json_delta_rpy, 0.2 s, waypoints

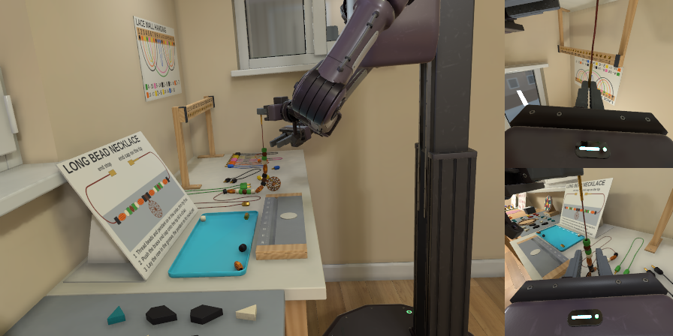R 367 -218 160, 69 69 -20, 71 -71 -1, 25. L 406 -169 281, 71 -71 -2, 71 71 2, 3. Base. Camera 305 1141 417, 11 -96 -24, -99 -9 -8

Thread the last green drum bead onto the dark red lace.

{"right": {"position": {"x": -0.2, "y": 0.4, "z": 2.0}, "rotation": {"roll": 0.3, "pitch": -0.2, "yaw": 0.0}}, "left": {"position": {"x": -0.5, "y": -0.2, "z": 0.2}, "rotation": {"roll": -0.1, "pitch": -0.1, "yaw": 0.0}, "grip": 0.00}, "base": {"forward": -0.2, "left": 0.2, "turn_left": 0.0}}
